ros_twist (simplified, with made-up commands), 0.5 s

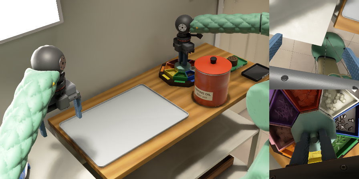R 840 -459 75, 0 0 -100, -99 17 0, 19. L 584 364 319, 0 0 -100, 0 -100 0, 110. Camera -181 707 982, 64 -52 -57, -66 -75 -5

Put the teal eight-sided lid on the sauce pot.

right_twist: {linear: {x: -0.001, y: 0.000, z: 0.029}, angular: {x: 0.00, y: 0.00, z: 0.00}}
right_gripper: {position: 0.059}
left_twist: {linear: {x: 0.000, y: 0.000, z: 0.000}, angular: {x: 0.00, y: 0.00, z: 0.00}}
left_gripper: {position: 0.110}
